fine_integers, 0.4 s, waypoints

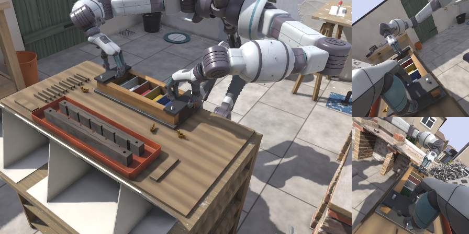R 718 -188 906, 1 8 -100, 0 100 8, 49, tips 20 23 153, 29 92 154, 6 93 154. L 718 180 911, -2 -8 -100, -1 100 -8, 49, tips 21 -23 153, 30 -92 155, 6 -92 154. Base. Camera 1564 713 1571, -67 -44 -60, -58 81 4
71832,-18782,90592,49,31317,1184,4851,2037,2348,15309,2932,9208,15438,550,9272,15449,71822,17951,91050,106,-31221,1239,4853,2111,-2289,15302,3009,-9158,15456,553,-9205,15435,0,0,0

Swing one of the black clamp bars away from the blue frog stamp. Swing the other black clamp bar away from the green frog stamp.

71741,-18816,90291,46,31303,1181,3387,2145,4555,14826,2911,7785,15161,583,8455,15253,71824,17952,90750,107,-31231,1233,3408,2293,-4391,14888,2981,-7791,15213,584,-8427,15233,0,0,0
